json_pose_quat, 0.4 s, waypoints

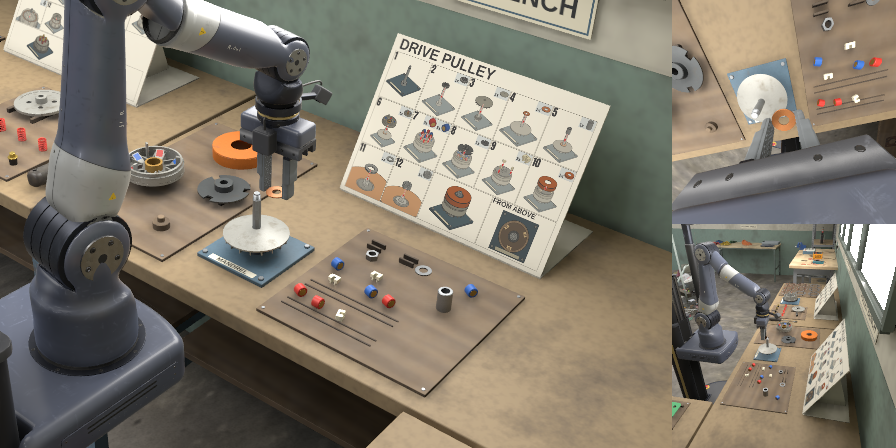R 408 -58 147, -1 0 -100, 8 -100 0, 33. Base. Camera -681 -969 1000, 68 49 -54, 61 -79 5
{"arm": {"position": [0.408, -0.058, 0.147], "rotation": [0.002, 0.999, 0.041, -0.004], "gripper": 0.033}, "base": [0.000, 0.000, 0.000]}

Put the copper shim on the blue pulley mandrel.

{"arm": {"position": [0.414, -0.012, 0.145], "rotation": [-0.002, 0.999, 0.041, -0.003], "gripper": 0.023}}
